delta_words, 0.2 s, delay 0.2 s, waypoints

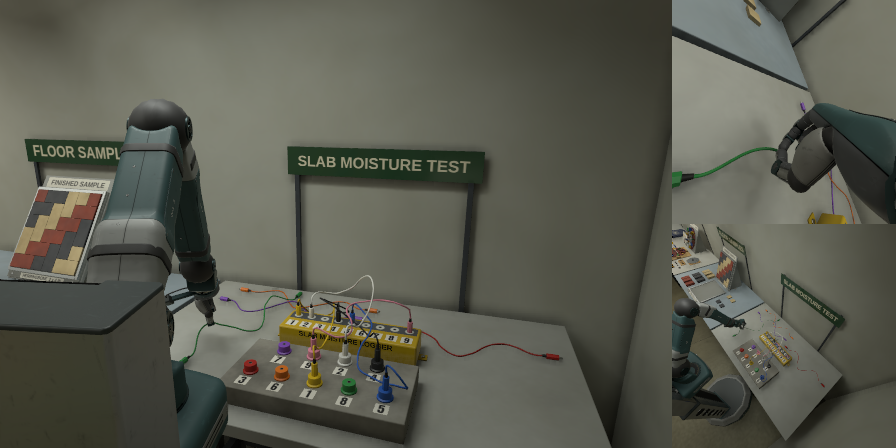R -326 540 1042, 17 98 8, -33 -2 95, 0, tips 17 37 107, 19 49 107, 6 45 63. Base. Camera 597, 0 25 97, 100 0 0

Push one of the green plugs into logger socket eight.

R right 6 down 56 away 13 cw 2 tipleft 1t501511494i502491494m500500500 B500500500
